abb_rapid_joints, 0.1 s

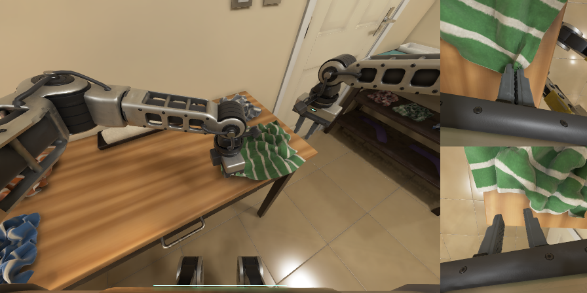R joints 101 47 -116 86 -81 73 -97, 498 -283 878, 0 -1 -100, 73 69 -1, 30. L joints 83 12 -100 100 -99 80 18, 364 -20 837, 0 0 -100, -95 -31 0, 2. Torso joints 384. Base. Head 0 50. Camera 117 0 1253, 65 0 -76, 0 -100 0
T_ROB_R: MoveAbsJ [101.1,46.9,-116.4,86.1,-81.2,72.8,-97.1], vmax, fine, tool0;
T_ROB_R: g_MoveTo 29.7;
T_ROB_L: MoveAbsJ [83.0,11.5,-100.0,99.8,-98.6,80.2,17.6], vmax, fine, tool0;
T_ROB_L: g_MoveTo 1.9;
Set_torso [384.0];
Set_base [0.0,0.0,0.0];
Set_head [0.0,49.7];

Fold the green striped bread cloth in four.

T_ROB_R: MoveAbsJ [101.0,46.8,-116.5,86.2,-81.2,72.8,-97.1], vmax, fine, tool0;
T_ROB_L: MoveAbsJ [83.0,11.9,-100.0,100.1,-98.7,80.2,18.1], vmax, fine, tool0;
T_ROB_L: g_MoveTo 0.0;
Set_base [-0.1,0.0,0.0];
Set_head [0.1,49.6];
